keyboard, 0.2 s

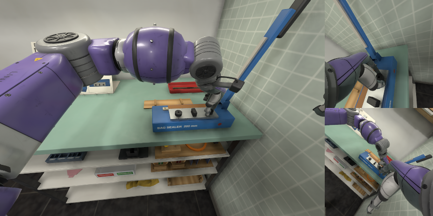R 217 76 47, 0 100 0, -26 0 97, 96, tips 15 -12 123, 21 106 124, 4 106 125, -13 107 122. L 180 257 320, -1 100 0, -74 -1 -68, 10, tips 16 -29 124, 15 -64 125, 7 -44 68, -10 -41 60. Base. Head 22 37. Camera 338, 0 61 80, 100 0 0

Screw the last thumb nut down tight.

L> e21 x10 middle 0 0 -2 ring 0 -1 -2
